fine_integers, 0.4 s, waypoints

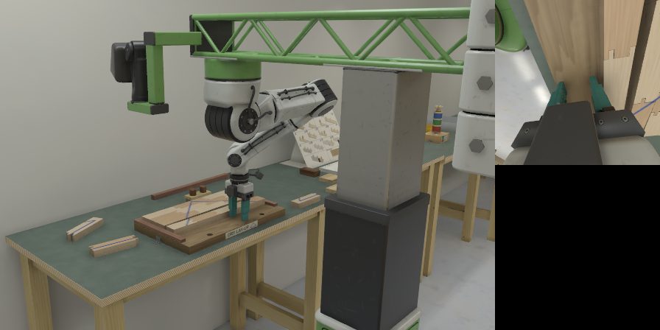R 607 -297 47, 0 1 -100, 100 3 0, 47. Base. Camera -564 865 677, 67 -69 -26, -72 -70 1
60696,-29698,4722,-21828,-22491,-79,4662,0,0,0

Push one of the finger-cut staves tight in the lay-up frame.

61187,-38288,4756,-21867,-22489,-24,4663,-2,-7,-3
